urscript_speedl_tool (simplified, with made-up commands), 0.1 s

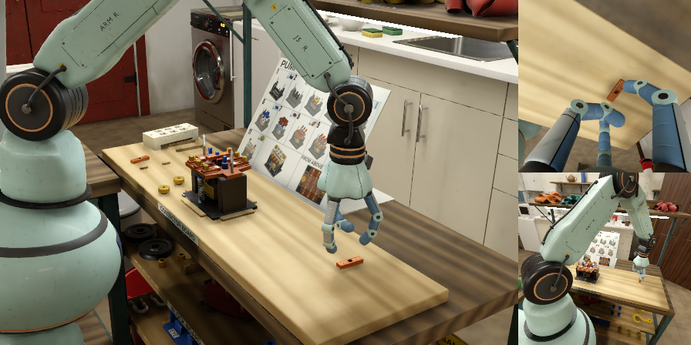R 149 518 977, 0 100 0, 47 0 -88, 49, tips 0 20 113, 34 19 147, -34 19 146. Base. Camera 589, 0 37 93, 100 0 0

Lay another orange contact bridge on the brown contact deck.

speedl(in_tool([-0.002, 0.016, 0.010, 0.00, 0.00, 0.00]), a=5)
rq_move(167)
set_thumb([0.000, -0.002, 0.014])
set_index([0.000, 0.000, 0.000])
set_middle([0.000, 0.000, 0.000])
set_base([0.000, 0.000, 0.00])
